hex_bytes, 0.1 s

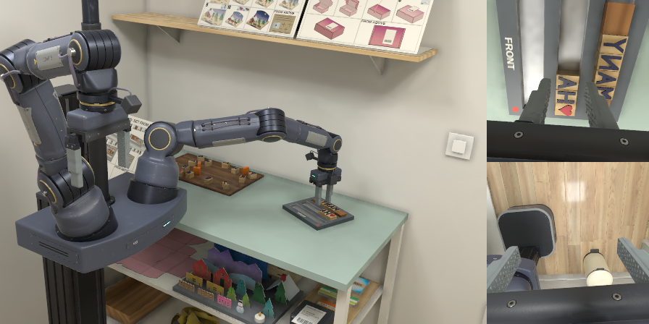R -248 392 942, 0 100 0, -51 0 -86, 110. L 329 826 1791, 0 100 0, 84 0 55, 38. Base. Camera 892, 2 36 93, 100 -5 0

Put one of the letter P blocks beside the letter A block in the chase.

8008008008008008000009187E07E580280481FA7B800800800
